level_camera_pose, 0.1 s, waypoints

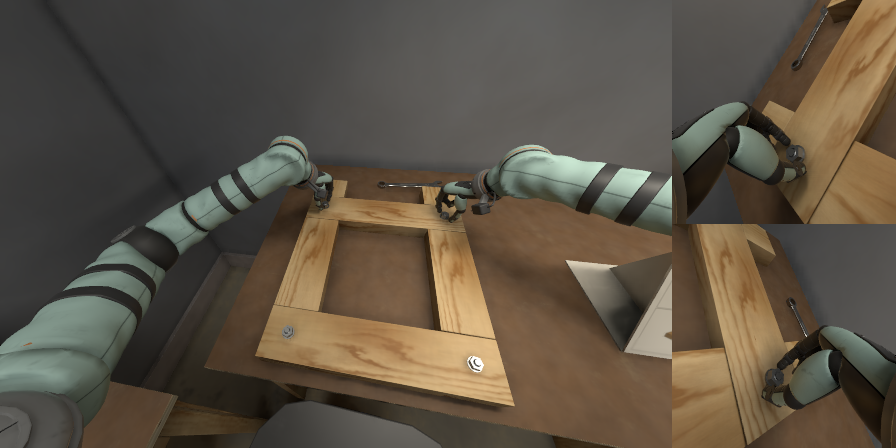R 263 409 402, 1 100 -1, -44 1 90, 15, tips 13 20 105, 13 58 105, 6 36 62. L -45 407 454, 0 100 0, -48 0 -88, 15, tips 13 -20 105, 13 -59 106, 5 -36 62. Base. Camera 461, -3 74 68, 100 3 0
R566602350501600499456501590015t500500500i500500500m500500500 L489602364500600500452500412015t500500500i500500500m500500500 B500500500

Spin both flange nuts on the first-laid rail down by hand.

R566602350500600500423500564016t500499500m500501500 L489602364500600500491500400014 B501500500
